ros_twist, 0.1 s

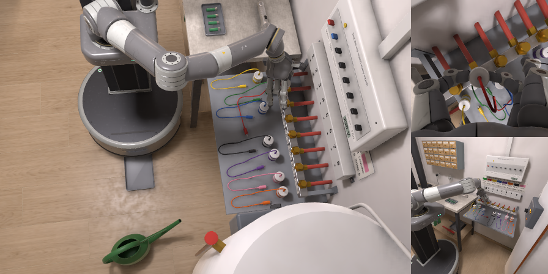R 298 688 138, 27 37 -89, 84 -54 3, 32, tips 0 -30 157, 30 96 176, 0 26 160, -30 96 176. Base. Camera 955 190 1597, -30 9 -95, 11 99 6

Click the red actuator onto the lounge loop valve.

twist: {linear: {x: 0.000, y: 0.000, z: 0.000}, angular: {x: 0.00, y: 0.00, z: 0.00}}
gripper: {position: 0.034}
thumb: {thumb_x: 0.000, thumb_y: -0.021, thumb_z: 0.009}
index: {index_x: 0.000, index_y: 0.000, index_z: 0.000}
middle: {middle_x: 0.000, middle_y: 0.022, middle_z: 0.001}
ring: {ring_x: 0.000, ring_y: 0.000, ring_z: 0.000}
cmd_vel: {linear: {x: 0.000, y: 0.000}, angular: {z: 0.00}}
